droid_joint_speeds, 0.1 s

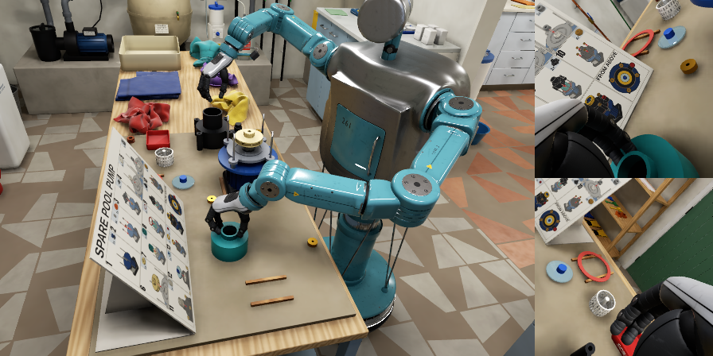R joints 46 101 -27 130 80 -62 40, 427 -389 213, 0 0 -100, 100 0 0, 29, tips 15 25 124, 24 69 126, 7 69 125. L joints 86 25 -80 75 78 -53 -2, 624 66 77, 0 0 -100, -64 77 0, 37, tips 15 -17 125, 24 -69 126, 6 -69 125. Torso joints 245. Base. Camera 954 649 735, -48 -65 -59, -83 55 7

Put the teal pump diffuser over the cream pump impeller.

[0.01, 0.02, -0.01, 0.01, 0.01, 0.02, 0.00, 0.70, 0.000, 0.000, 0.000, 0.000, 0.000, 0.000, 0.000, 0.000, 0.000, 0.21, 0.04, 0.10, 0.19, 0.04, -0.27, 0.16, 0.77, 0.000, 0.000, 0.000, 0.000, 0.000, 0.000, 0.000, 0.000, 0.000, 0.000, 0.000, 0.000, 0.00]
